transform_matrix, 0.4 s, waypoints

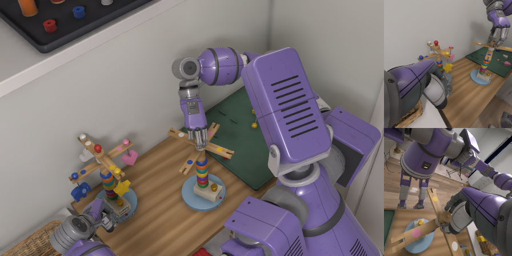R 419 -33 292, 1 1 -100, -76 65 0, 37, tips 15 21 124, 23 73 126, 6 73 126, -10 40 66. L 423 323 267, -25 -43 -87, -87 50 0, 0, tips 21 -44 81, 17 -48 125, 6 -44 74, -10 -40 66. Base. Camera -219 681 1344, 47 -50 -72, -77 -63 -6
right matrix: -0.647 -0.762 0.011 0.419 -0.762 0.648 0.012 -0.033 -0.016 0.000 -1.000 0.292; gripper: 0.037; thumb: 0.015 0.021 0.124; index: 0.023 0.073 0.126; middle: 0.006 0.073 0.126; ring: -0.010 0.040 0.066
left matrix: -0.434 -0.865 -0.250 0.423 -0.750 0.501 -0.431 0.323 0.499 0.000 -0.867 0.267; gripper: 0.000; thumb: 0.021 -0.044 0.081; index: 0.017 -0.048 0.125; middle: 0.006 -0.044 0.074; ring: -0.010 -0.040 0.066
base: 0.000 0.000 0.000

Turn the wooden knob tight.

right matrix: -0.650 -0.760 0.015 0.419 -0.760 0.650 0.013 -0.033 -0.020 -0.003 -1.000 0.294; gripper: 0.023; thumb: 0.015 0.026 0.124; index: 0.024 0.064 0.126; middle: 0.006 0.064 0.126
left matrix: -0.432 -0.869 -0.244 0.422 -0.755 0.496 -0.429 0.323 0.493 -0.001 -0.870 0.268
base: -0.001 0.000 0.000
